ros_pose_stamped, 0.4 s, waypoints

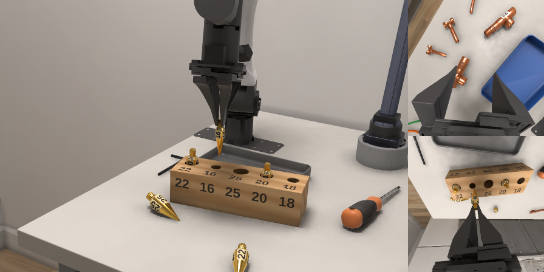R 342 -195 946, 24 9 -97, -30 95 1, 7. L 347 343 913, 39 -29 -88, -86 -45 -23, 75. Camera 1090 208 1227, -81 -47 -34, -51 86 3
right_pose: {position: {x: 0.3417, y: -0.1954, z: 0.9460}, orientation: {x: -0.152, y: 0.980, z: 0.025, w: 0.126}}
right_gripper: {position: 0.0070}
left_pose: {position: {x: 0.3468, y: 0.3433, z: 0.9128}, orientation: {x: 0.814, y: -0.526, z: 0.247, w: 0.016}}
left_gripper: {position: 0.0750}

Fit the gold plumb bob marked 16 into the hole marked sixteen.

right_pose: {position: {x: 0.3431, y: -0.1979, z: 0.9341}, orientation: {x: -0.151, y: 0.980, z: 0.025, w: 0.126}}
right_gripper: {position: 0.0000}
left_pose: {position: {x: 0.3469, y: 0.3433, z: 0.9128}, orientation: {x: 0.814, y: -0.526, z: 0.247, w: 0.016}}
